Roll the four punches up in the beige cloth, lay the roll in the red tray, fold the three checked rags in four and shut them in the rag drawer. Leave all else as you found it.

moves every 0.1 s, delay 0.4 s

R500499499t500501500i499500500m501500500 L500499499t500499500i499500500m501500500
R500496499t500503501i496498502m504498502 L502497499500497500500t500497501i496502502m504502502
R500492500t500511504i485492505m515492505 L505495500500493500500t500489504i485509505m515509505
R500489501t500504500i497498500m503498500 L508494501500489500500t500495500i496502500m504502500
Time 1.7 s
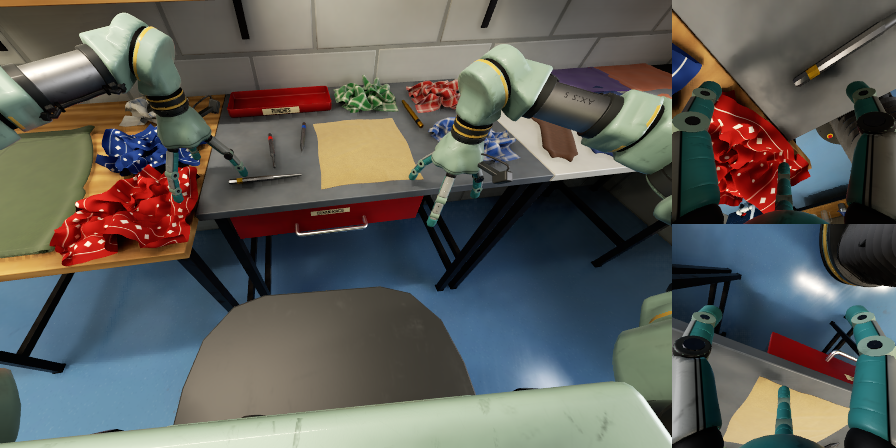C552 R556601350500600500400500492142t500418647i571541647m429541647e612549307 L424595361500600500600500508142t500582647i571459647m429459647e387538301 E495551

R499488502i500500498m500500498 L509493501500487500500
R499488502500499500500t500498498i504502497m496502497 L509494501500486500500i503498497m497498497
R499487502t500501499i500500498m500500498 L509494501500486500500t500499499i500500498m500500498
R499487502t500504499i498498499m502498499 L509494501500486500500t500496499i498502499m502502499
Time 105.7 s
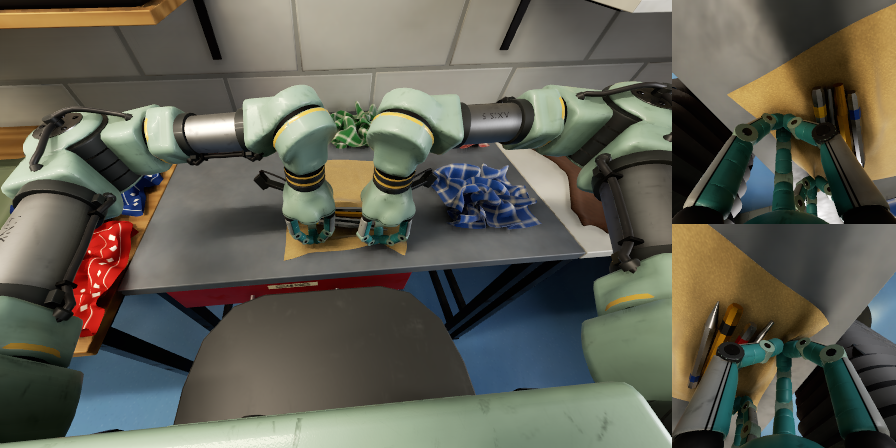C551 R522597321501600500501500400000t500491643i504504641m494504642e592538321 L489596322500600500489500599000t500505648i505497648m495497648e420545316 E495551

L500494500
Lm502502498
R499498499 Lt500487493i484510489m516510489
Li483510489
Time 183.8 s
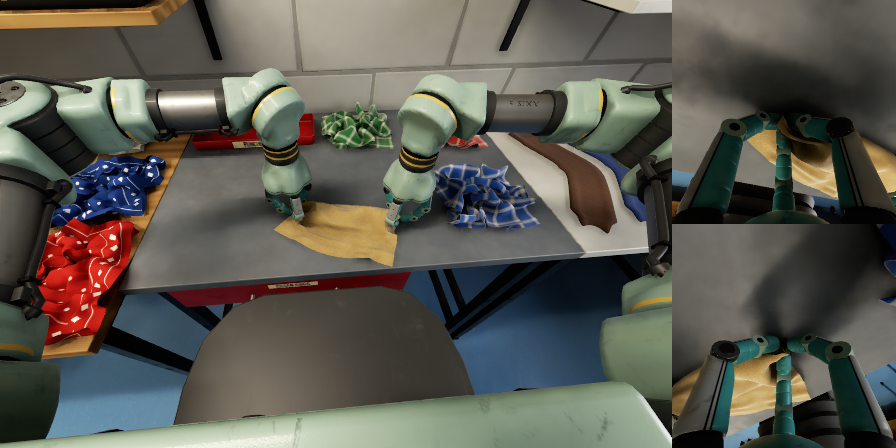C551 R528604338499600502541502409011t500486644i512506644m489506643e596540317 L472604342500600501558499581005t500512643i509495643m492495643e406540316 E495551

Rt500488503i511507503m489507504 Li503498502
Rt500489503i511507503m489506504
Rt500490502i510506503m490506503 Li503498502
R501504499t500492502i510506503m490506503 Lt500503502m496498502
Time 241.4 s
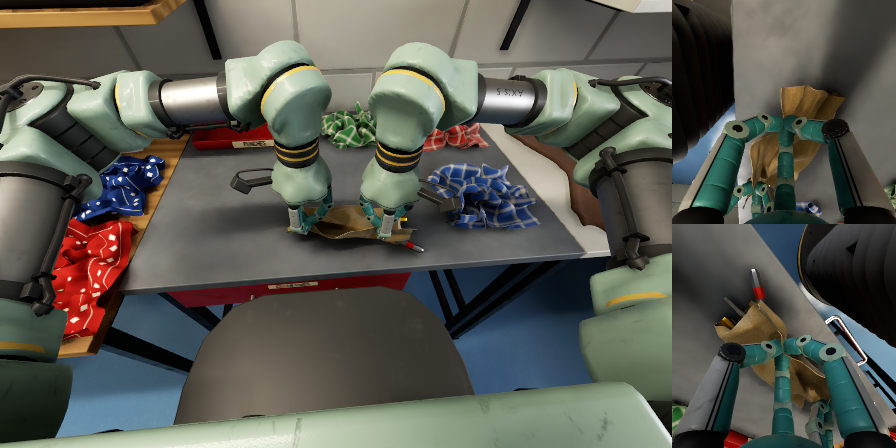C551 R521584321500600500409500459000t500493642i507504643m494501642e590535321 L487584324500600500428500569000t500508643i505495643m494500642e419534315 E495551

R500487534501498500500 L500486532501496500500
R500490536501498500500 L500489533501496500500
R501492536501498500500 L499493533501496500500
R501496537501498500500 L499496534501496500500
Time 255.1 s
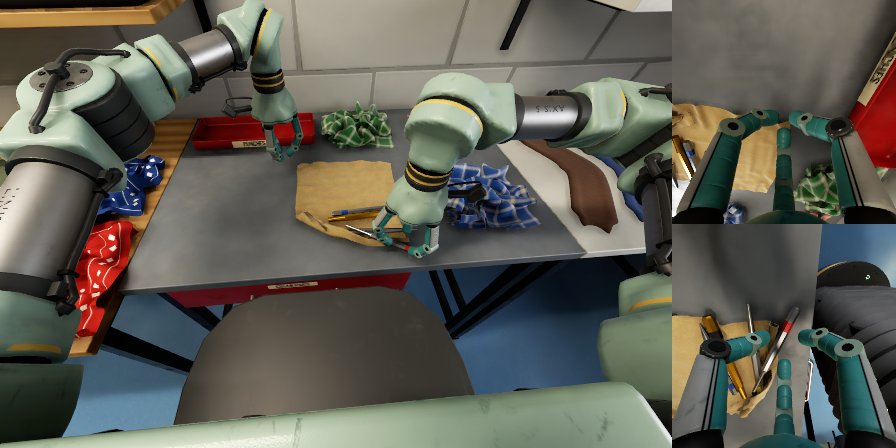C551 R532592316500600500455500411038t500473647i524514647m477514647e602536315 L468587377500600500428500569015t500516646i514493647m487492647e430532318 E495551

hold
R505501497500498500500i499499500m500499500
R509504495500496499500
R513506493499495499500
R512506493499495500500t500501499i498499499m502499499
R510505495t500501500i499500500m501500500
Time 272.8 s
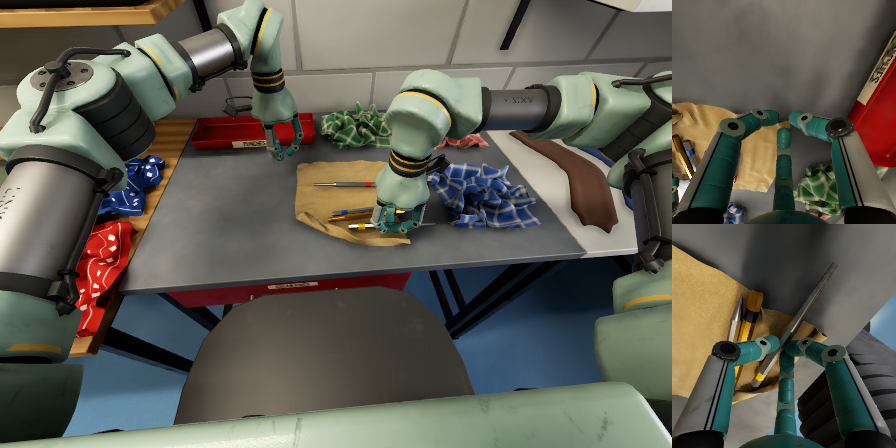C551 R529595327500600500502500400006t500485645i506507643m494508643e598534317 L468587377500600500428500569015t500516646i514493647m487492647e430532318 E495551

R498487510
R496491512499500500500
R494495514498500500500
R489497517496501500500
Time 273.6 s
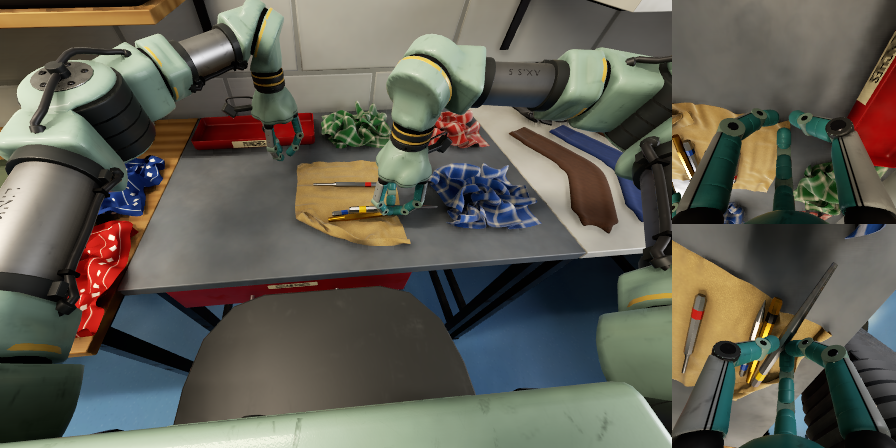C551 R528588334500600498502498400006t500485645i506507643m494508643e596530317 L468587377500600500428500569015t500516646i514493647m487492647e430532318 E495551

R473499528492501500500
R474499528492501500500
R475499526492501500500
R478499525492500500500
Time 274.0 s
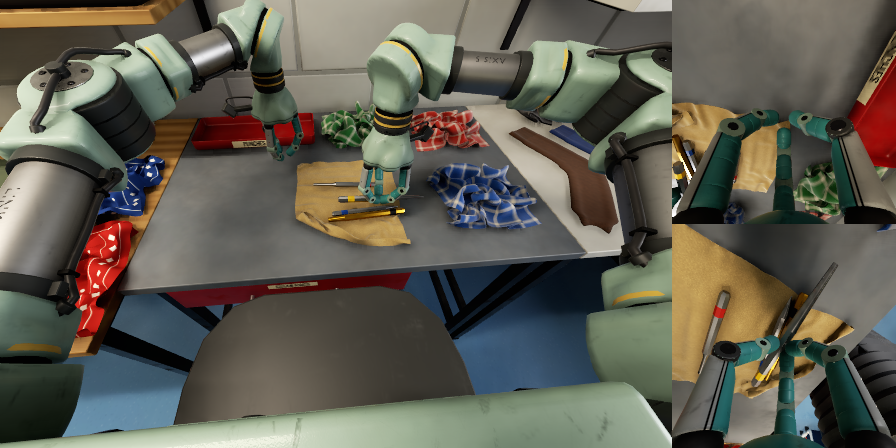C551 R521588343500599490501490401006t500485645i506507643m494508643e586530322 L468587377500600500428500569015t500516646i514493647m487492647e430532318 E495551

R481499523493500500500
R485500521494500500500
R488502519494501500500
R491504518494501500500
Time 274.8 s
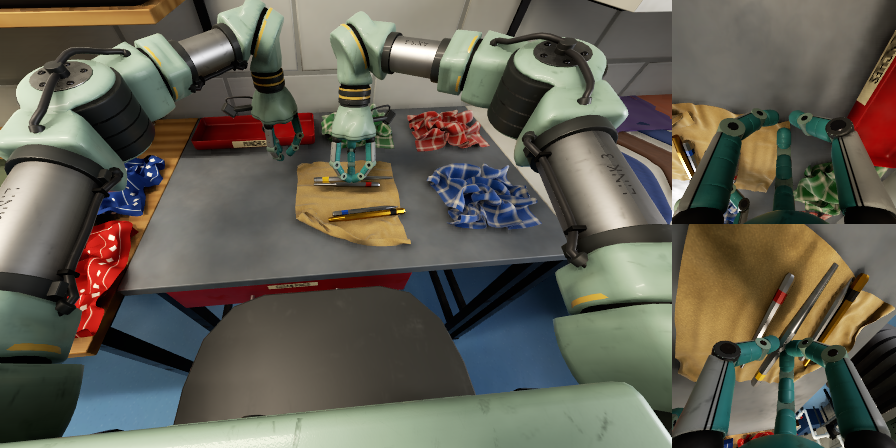C552 R509589358500596472499472404006t500485645i506507643m494508643e561530327 L468587377500600500428500569015t500516646i514493647m487492647e430532317 E495551

R496506507498500500500
R498505503
R500505501
R500504499
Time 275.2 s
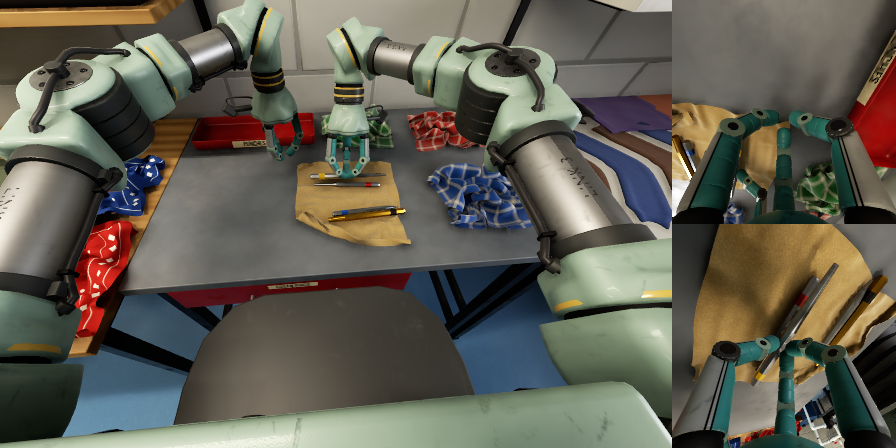C552 R506592364500594467500467406006t500485645i506507643m494508643e550533328 L468587377500600500428500569015t500516646i514493647m487492647e430532317 E495551

R501504498
R500503498
R501502498
R501501498
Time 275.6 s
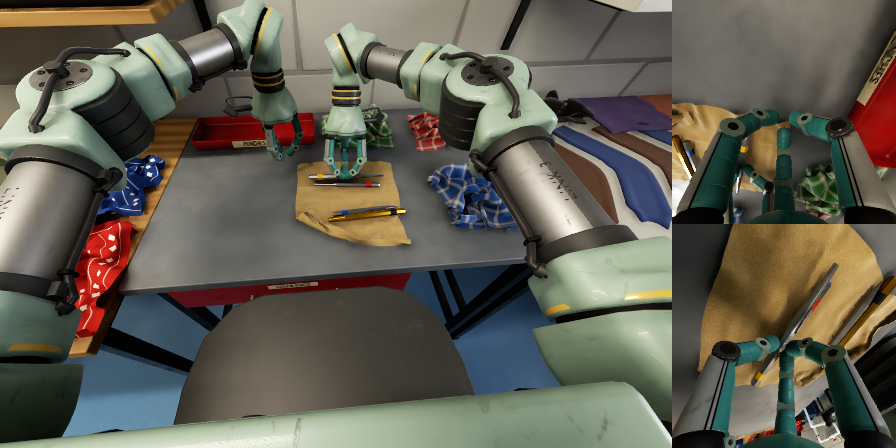C552 R506595365500594466500466406006t500485645i506507643m494508643e547535328 L468587377500600500428500569015t500516646i514493647m487492647e430532317 E495551

hold
hold
hold
hold
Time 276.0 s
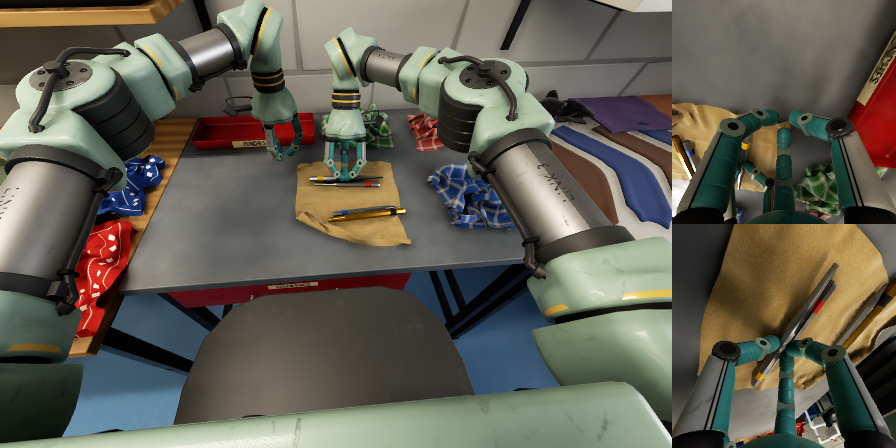C552 R506596365500594466500466406006t500485645i506507643m494508643e547535328 L468587377500600500428500569015t500516646i514493647m487492647e430532317 E495551

hold
R501498497
hold
R501498497
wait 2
R501499497i489490492m511490492
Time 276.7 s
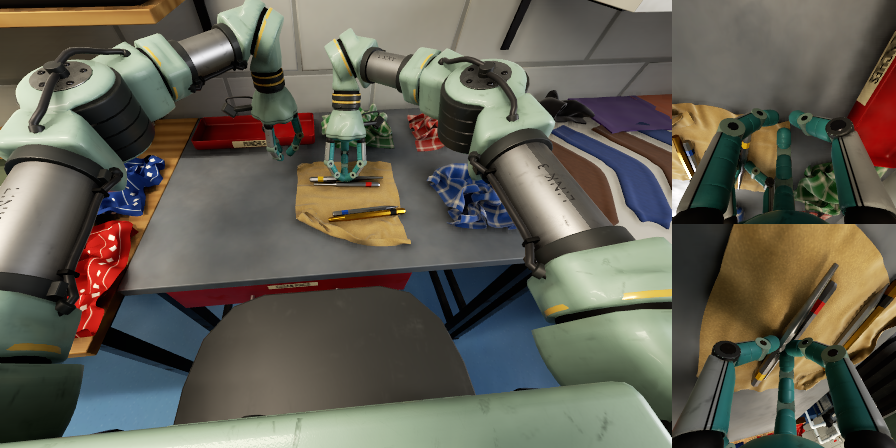C552 R506596365500594466500466406006t500485645i506507643m494508643e548535328 L468587377500600500428500569015t500516646i514493647m487492647e430532317 E495551

Rt500509496i494493495m506493495
Rt500501500i504498501m496498501
R500499498500499500500t500494502i512503503m488503503
R500498498t500493501i513504503m487504503
Rt500493501i511504502m489504502
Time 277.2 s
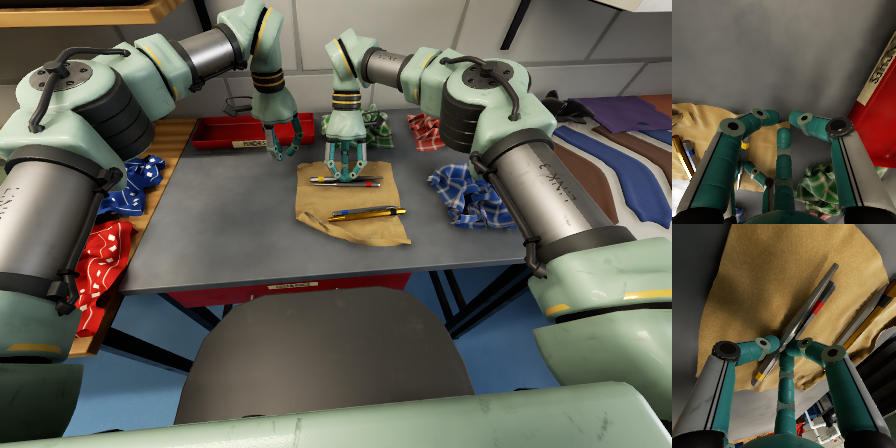C552 R506596365500594466500466406006t500485645i506507643m494508643e548535328 L468587377500600500428500569015t500516646i514493647m487492647e430532317 E495551

Rt500497500m495502501
Rt500498500i506502501m497501500
R501495498i504502501
R501491498t500498500i505503501m498502500
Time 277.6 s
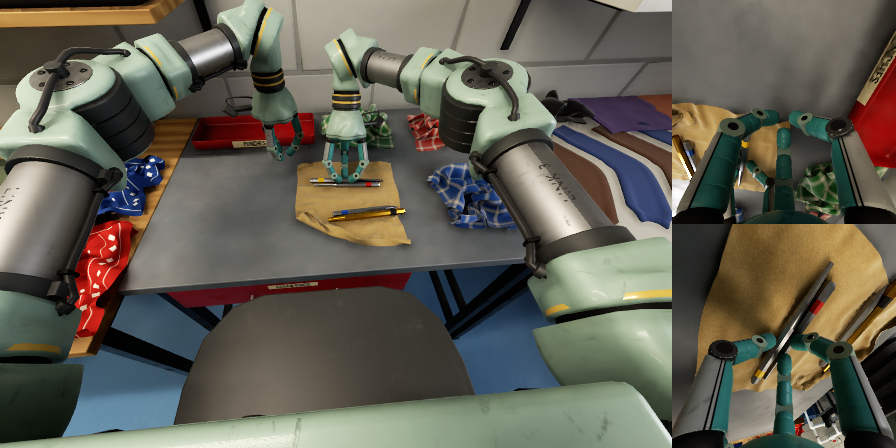C552 R506596365500594466500466406025t500478646i517510646m482510646e548535328 L468587377500600500428500569015t500516646i514493647m487492647e430532317 E495551

R501485498i503502501
R500482498t500497500i501501500m497502500
R500482497
R501485496t500496500i502501499m496502500
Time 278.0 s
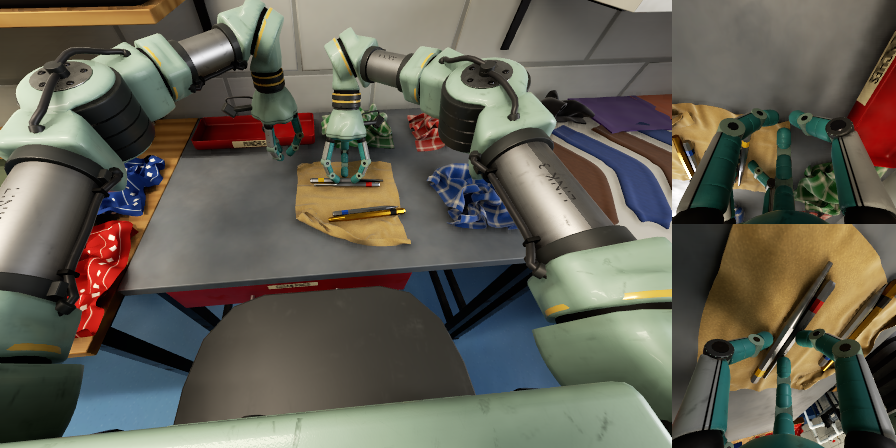C552 R506595365500594466500466406032t500476646i522512647m480512646e547535328 L468587377500600500428500569015t500516646i514493647m487492647e430532317 E495551

R504490492502499500500
R507494486504499500500t500495500i503502500m496502500
R512497477507497501500i503502500
R515498469510497501500
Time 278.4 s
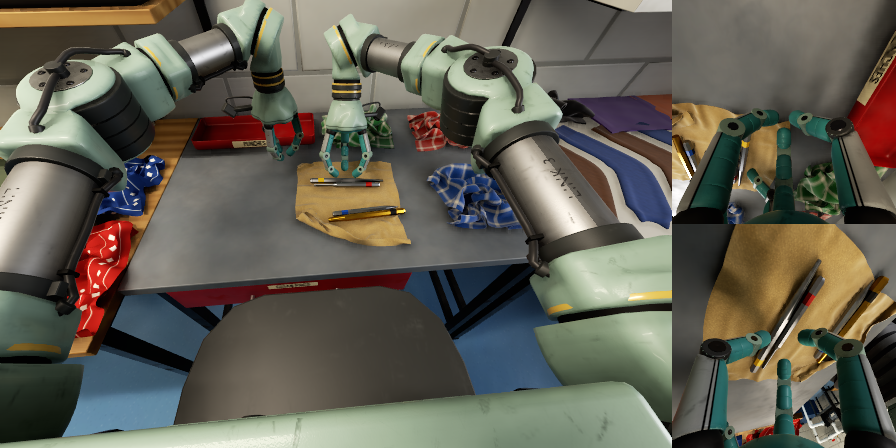C551 R506590365500594466500466406038t500473646i524513647m477514646e547531327 L468587377500600500428500569015t500516646i514493647m487492647e430532317 E495551

R519498461513496502500t500496500i504503500m496502500
R520498456515495502500t500498500i502502500m498501500
R519498456515494502500t500495500i505503500m495503500
R516498459513494501500t500498500i502501500m498501500
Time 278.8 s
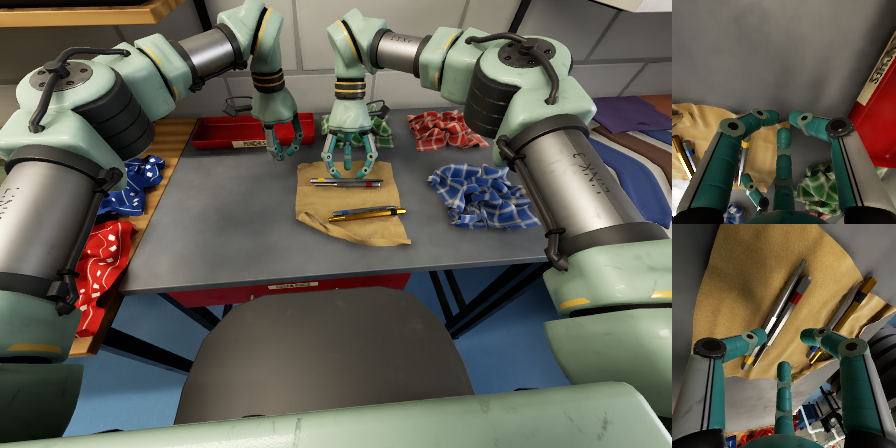C552 R509589360501596472503472404046t500469646i527515646m473515646e560529327 L468587377500600500428500569015t500516646i514493647m487492647e430532317 E495551

R512499466510495501500t500496500i504502500m496502500
R508500472507496500500i502501500
R505503479506497500500t500497500i502501500m497502500
R503505482505497500500i502501500
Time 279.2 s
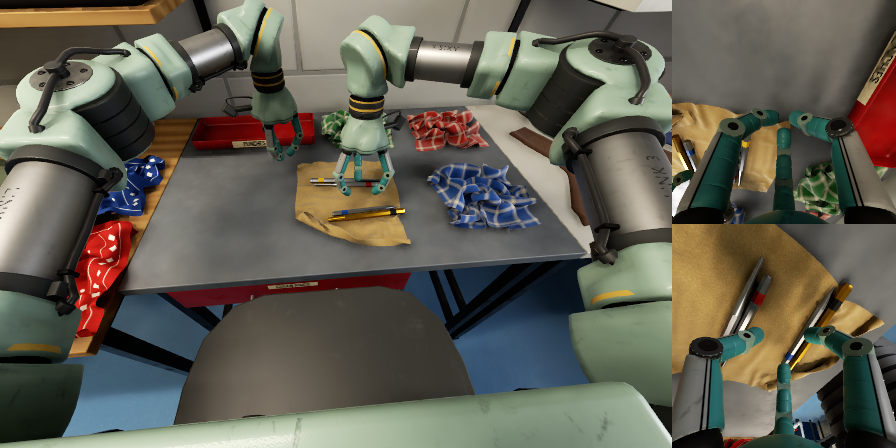C551 R515589347500599489509489401055t500464646i531518646m469518646e579528324 L468587377500600500428500569015t500516646i514493647m487492647e430532318 E495551

R503507485504498500500t500498500
R502508487503498500500
R501507491
hold
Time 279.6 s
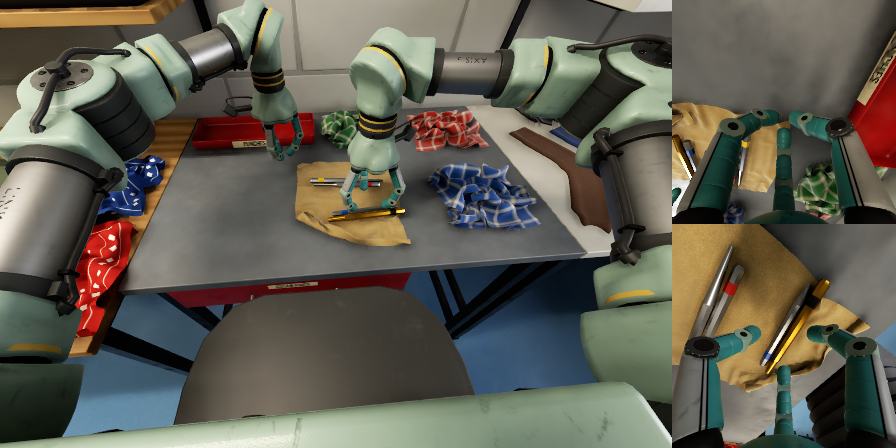C551 R517590339500600497513497401061t500461646i533519646m466519646e585529322 L468587377500600500428500569015t500516646i514493647m487492647e430532318 E495551

R500501497500499500500
hold
hold
hold
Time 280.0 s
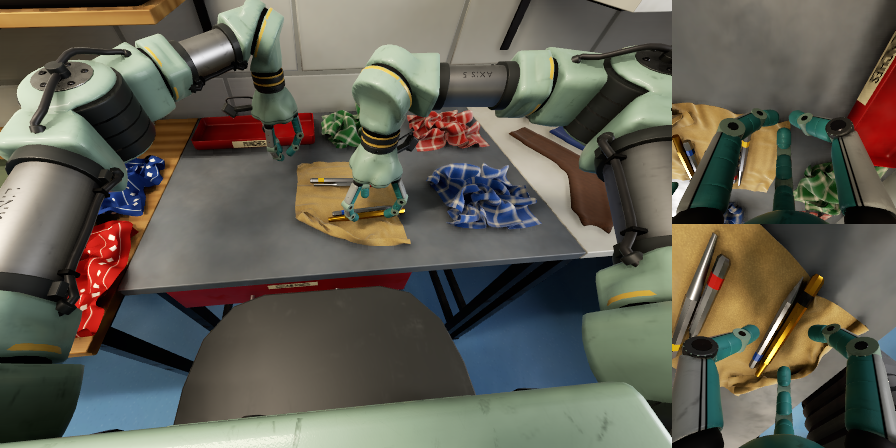C551 R518592336500600500515500401063t500460646i534520646m466520646e586530322 L468587377500600500428500569015t500516646i514493647m487492647e430532318 E495551

hold
hold
R499499501
hold
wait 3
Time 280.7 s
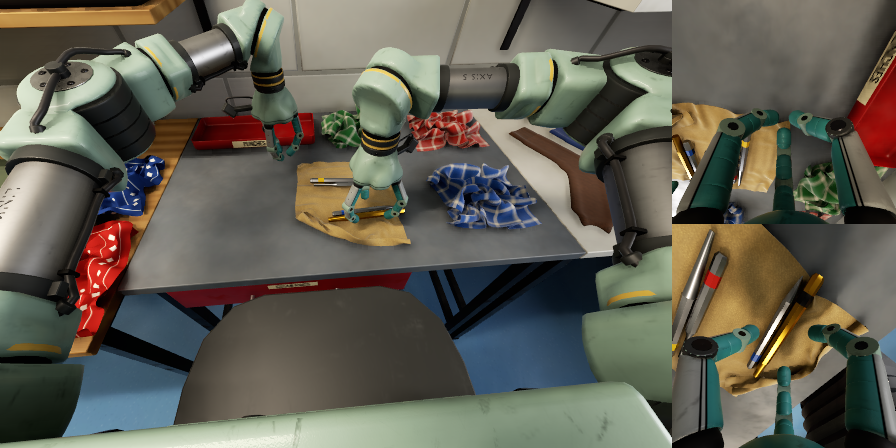C551 R518592336500600500515500401063t500460646i534520646m466520646e586530321 L468587377500600500428500569015t500516646i514493647m487492647e430532318 E495551

R499501499
R499503499
R500506499
R500506499
R500507499501501500500
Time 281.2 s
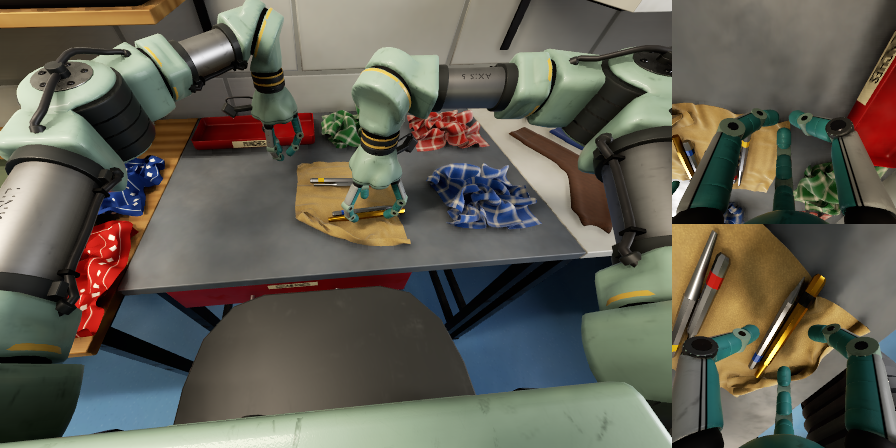C551 R518593337500600500515500401063t500460646i534520646m466520646e586530322 L468587377500600500428500569015t500516646i514493647m487492647e430532318 E495551

R500506500
R500507500
R500506500
R500504499
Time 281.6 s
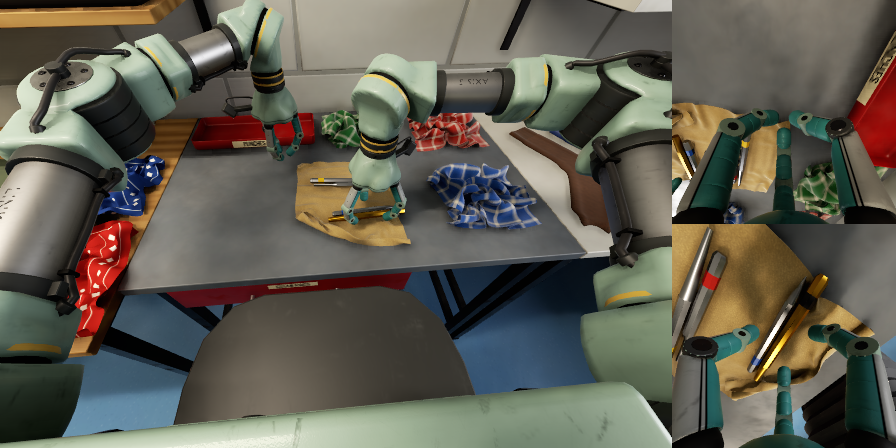C551 R518595337500600500515500401063t500460646i534520646m466520646e586532322 L468587377500600500428500569015t500516646i514493647m487492647e430532318 E495551

hold
hold
R499499499
hold
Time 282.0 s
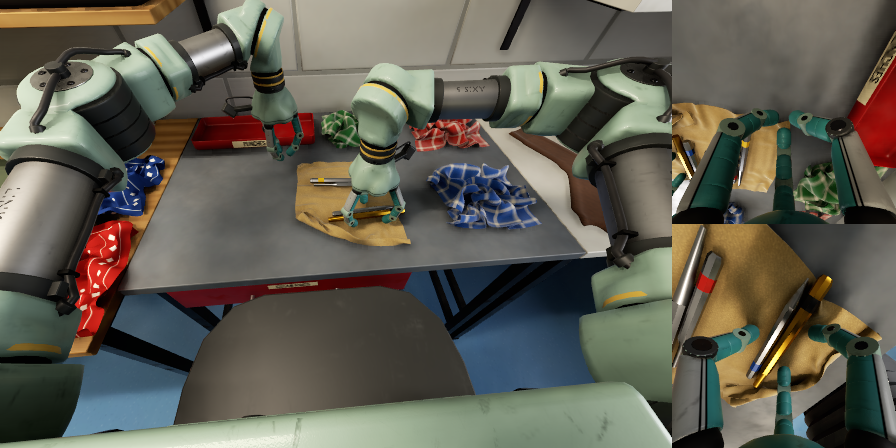C551 R518597337500600500514500401063t500460646i534520646m466520646e586533322 L468587377500600500428500569015t500516646i514493647m487492647e430532318 E495551

hold
Rt500508500i496498500m504498500
Rt500510500
Rt500504500i496498500m504498500
Rt500504500i496498500m504498500
Ri496497500m504498500
Ri496498500m504498500
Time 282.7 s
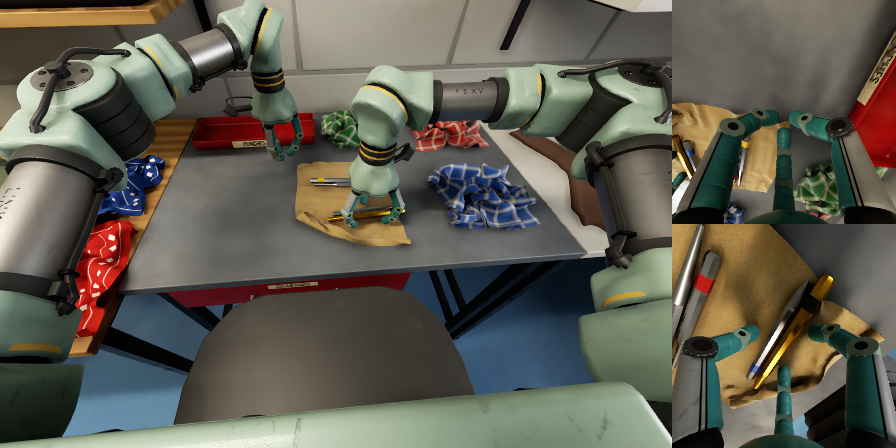C551 R518598337500600500514500401058t500464646i533519646m467519646e586533322 L468587377500600500428500569015t500516646i514493647m487492647e430532318 E495551

Rt500502499i496498499m503498499
Rt500500501i499499500m501499500
Rt500504500i497498500m503498500
Ri497498501m503498501
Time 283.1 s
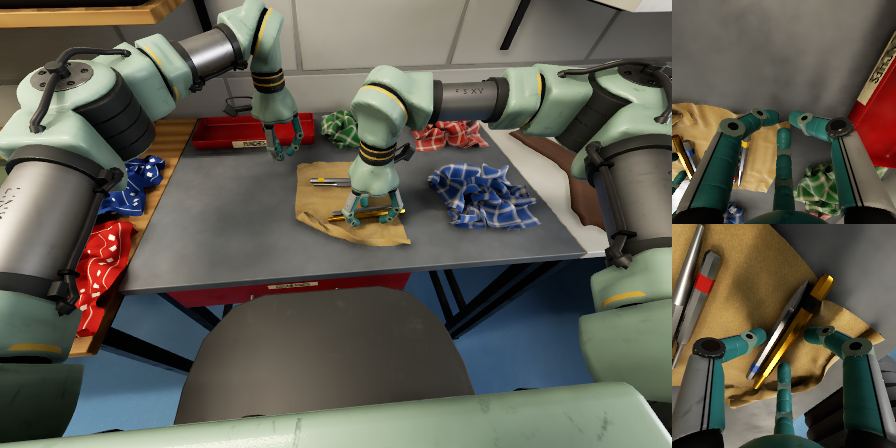C551 R518598337500600500514500401047t500470646i528516646m472516646e586533322 L468587377500600500428500569015t500516646i514493647m487492647e430532318 E495551

Rt500501500
Rt500499500i496498500m504498500
Ri495497500m504497500
Rt500499500i495497500m504497500
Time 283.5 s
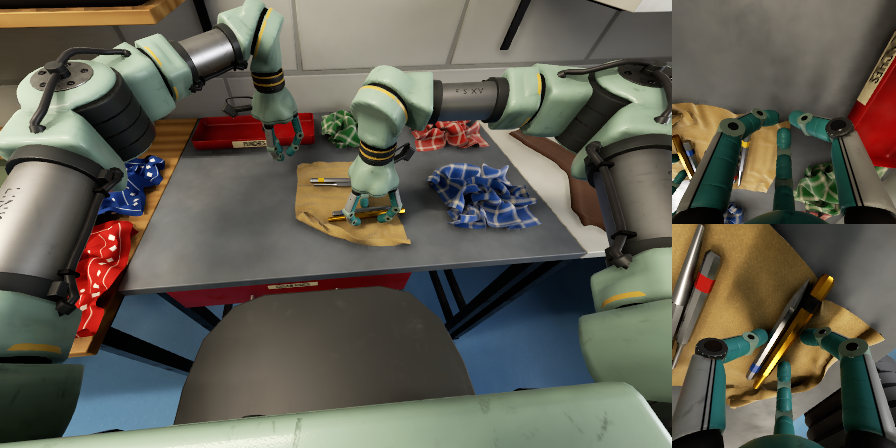C551 R518598337500600500514500401042t500472647i525515646m475515646e586533322 L468587377500600500428500569015t500516646i514493647m487492647e430532318 E495551

R500499499i495497500m504497500
Ri500499500m505497500
Rm505497500
Rm505497500
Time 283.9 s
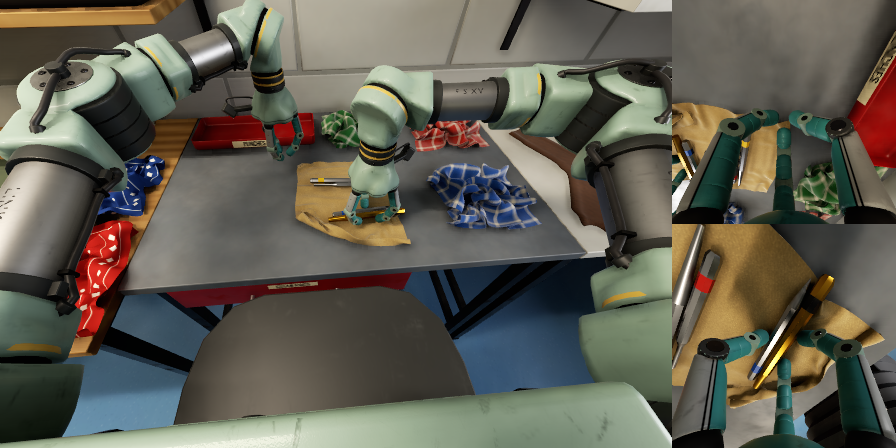C551 R518598337500600500514500401036t500471647i521512647m479513647e586533322 L468587377500600500428500569015t500516646i514493647m487492647e430532318 E495551

Rm505496500
Rm506496499
Rm506495499
Rm506495499
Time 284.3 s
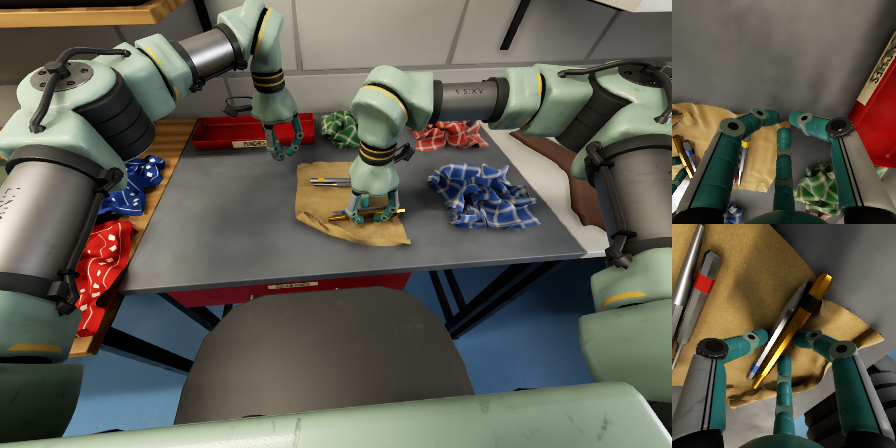C551 R518598337500600500514500401032t500470647i519511647m483511647e586533322 L468587377500600500428500569015t500516646i514493647m487492647e430532318 E495551

Rt500502499i497499499m503497498
Rt500507498i492496497m507495495
Rt500511497i488494495m511492493
Rt500512496i488493494m512491492
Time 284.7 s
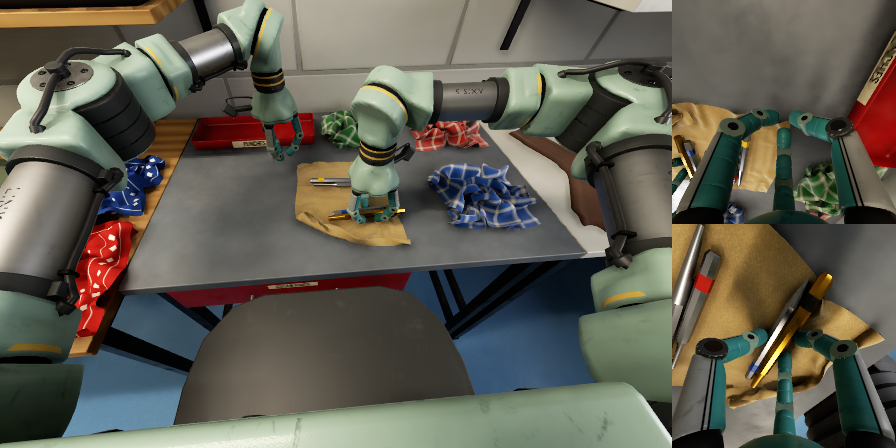C551 R518598337500600500514500401030t500469647i520511647m487509648e586533322 L468587377500600500428500569015t500516646i514493647m487492647e430532318 E495551

hold
hold
Rt500508498i497496498m504492496
Rt500503500i502500501m499495500
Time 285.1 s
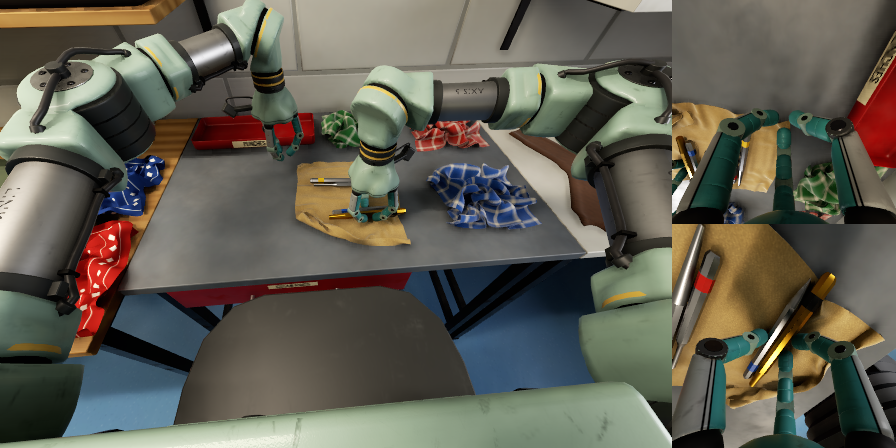C551 R518598337500600500514500401021t500471647i512509644m492508645e586533322 L468587377500600500428500569015t500516646i514493647m487492647e430532318 E495551

hold
Rt500504499
Rm500496499
hold
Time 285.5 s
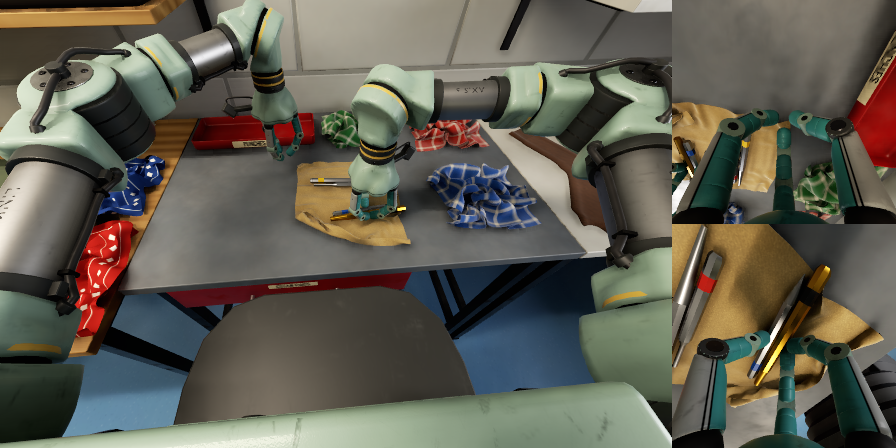C551 R518597337500600501514501401015t500473646i509507643m496507644e586533322 L468587377500600500428500569015t500516646i514493647m487492647e430532318 E495551

Ri500499500
hold
hold
hold
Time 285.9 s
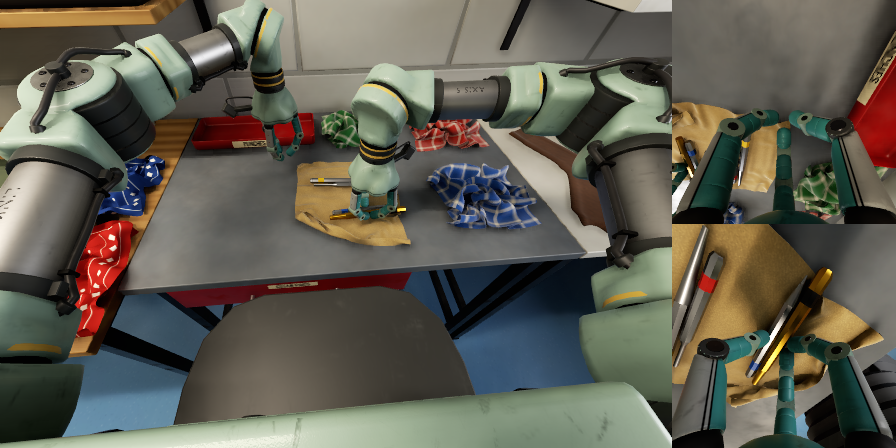C551 R518597337500600501514501401016t500473646i511507644m495507644e586533322 L468587377500600500428500569015t500516646i514493647m487492647e430532318 E495551

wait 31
R498500500499501500500
R497499502
R495499504499502500500
R494499504
R494500504499502500500
R494500504
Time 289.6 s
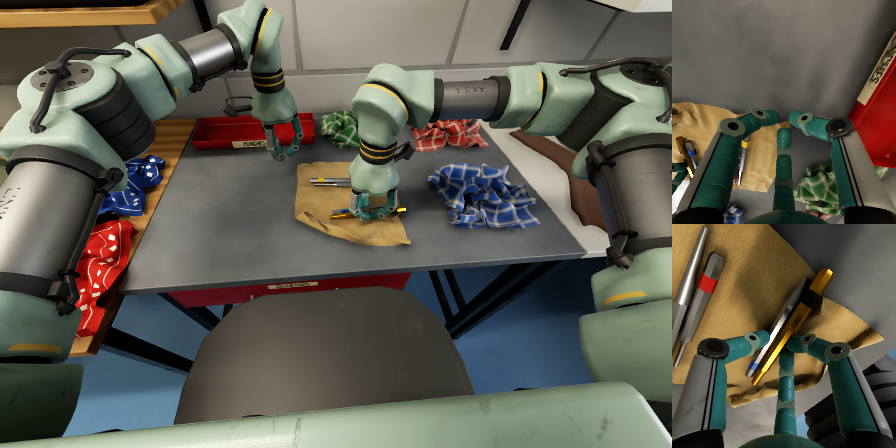C551 R517597337500600501514501401016t500473646i511507644m495507644e586533322 L468587377500600500428500569015t500516646i514493647m487492647e430532318 E495551

R494500504500502500500
R494500504500502500500
R494500505500502500500
R494501505499502500500
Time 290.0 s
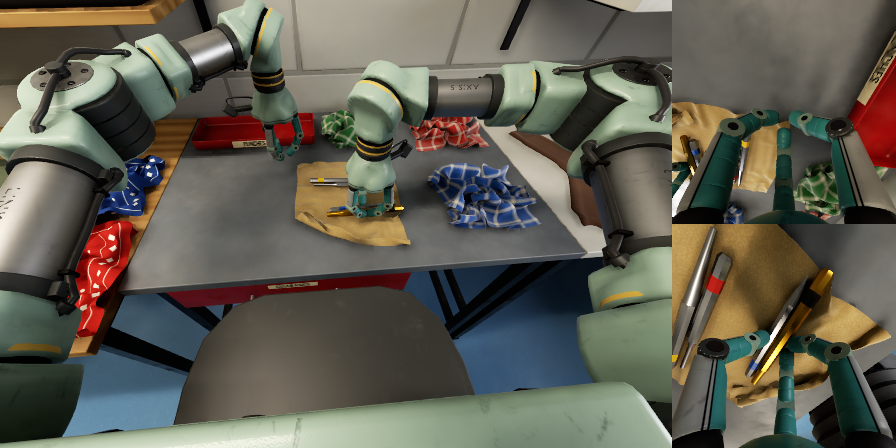C551 R516597339500600500512500401016t500473646i511507644m495507644e584533323 L468587377500600500428500569015t500516646i514493647m487492647e430532318 E495551

hold
hold
hold
hold
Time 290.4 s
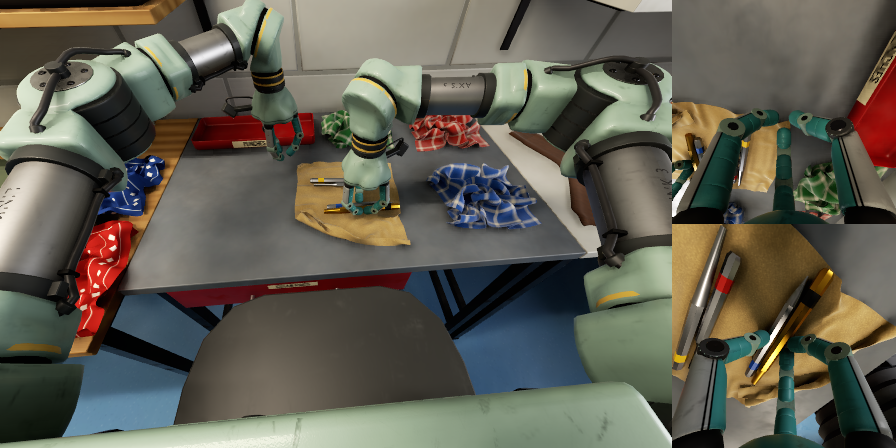C551 R514597341500600500510500400016t500473646i511507644m495507644e582533324 L468587377500600500428500569015t500516646i514493647m487492647e430532318 E495551

hold
hold
hold
hold
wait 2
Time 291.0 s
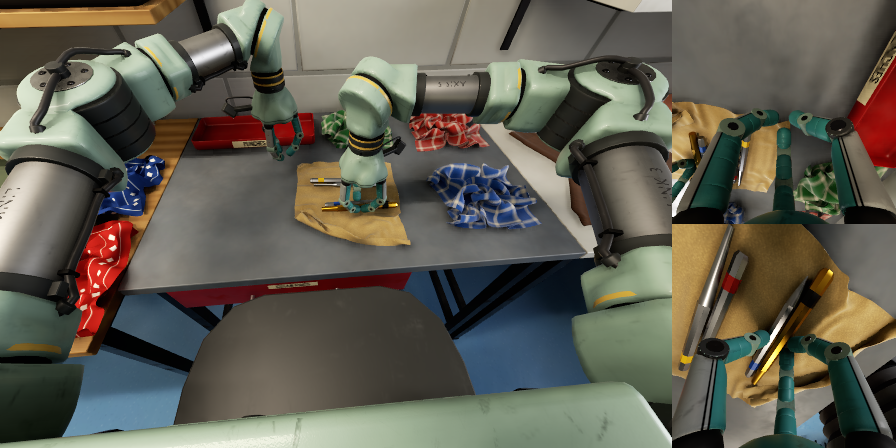C551 R513597342500600499509500400016t500473646i511507644m495507644e581533324 L468587377500600500428500569015t500516646i514493647m487492647e430532318 E495551

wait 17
R498500501500501499500
R496499503500502499500i499499499
R494499505i500499500
R494499506500502500500
R493499506500502500500
R493500506500503500500
R493500506500503500500
R494500506500503500500
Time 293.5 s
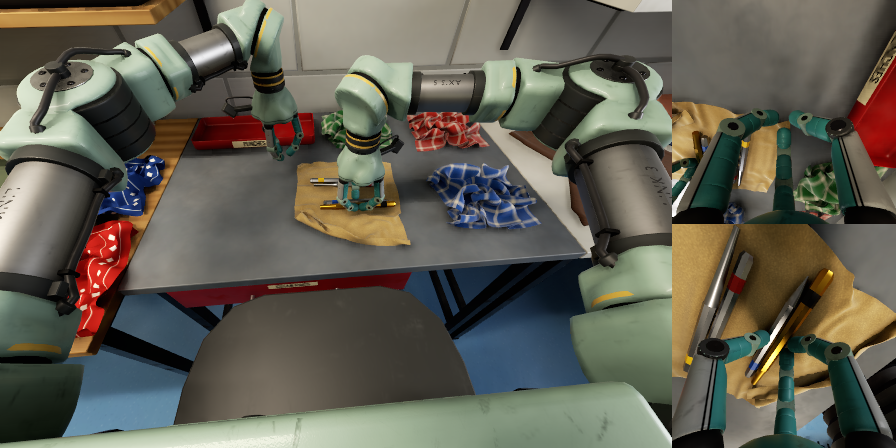C551 R512597344500600500507500400016t500473646i511507644m495507644e579533325 L468587377500600500428500569015t500516646i514493647m487492647e430532318 E495551

R494500506
R494500506500502500500
R494501506500502500500
R494501505500503500500
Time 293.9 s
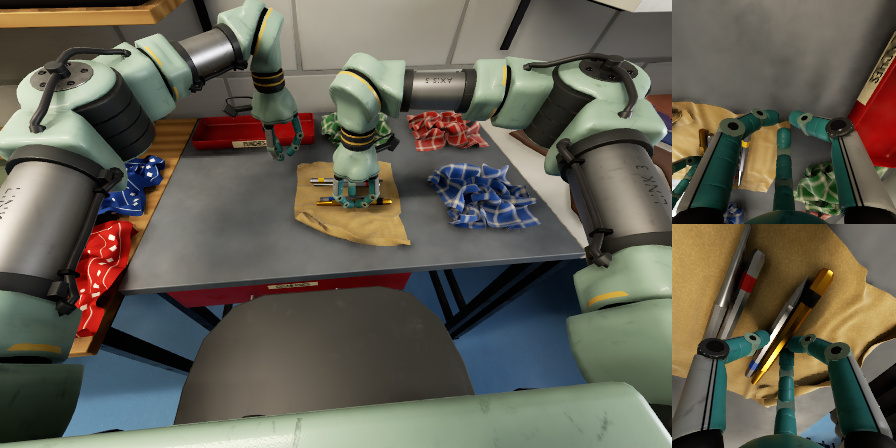C551 R509597346500600500504500400016t500473646i511507644m495507644e576533325 L468587377500600500428500569015t500516646i514493647m487492647e430532318 E495551

R496501504
hold
hold
hold
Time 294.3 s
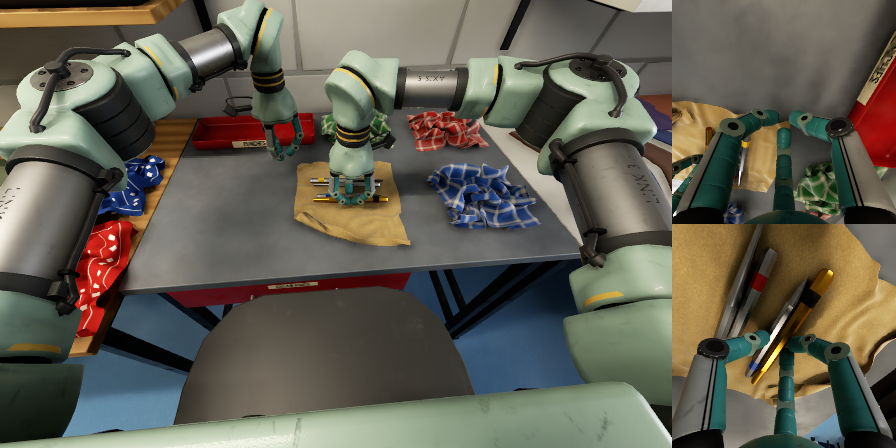C551 R508597348500600500501500400016t500473646i511507644m495507644e574533326 L468587377500600500428500569015t500516646i514493647m487492647e430532318 E495551

hold
R500499498
Rt500501500m500499500
R500498498t500499500i501500500m499500500
hold
R500498498t500498500i502501500m498501500
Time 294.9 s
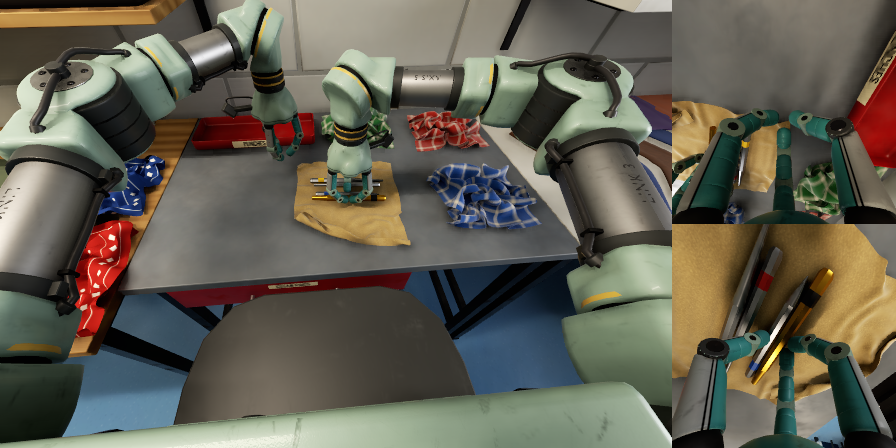C551 R507597349500600500500500400016t500473646i511507644m495507644e573533326 L468587377500600500428500569015t500516646i514493647m487492647e430532318 E495551

R500497498t500497500i503502500m497502500
R501494498t500493500i509505501m491505501
R502490498t500489500i513507502m481509502
R505484498t500493500i512507502m482508502
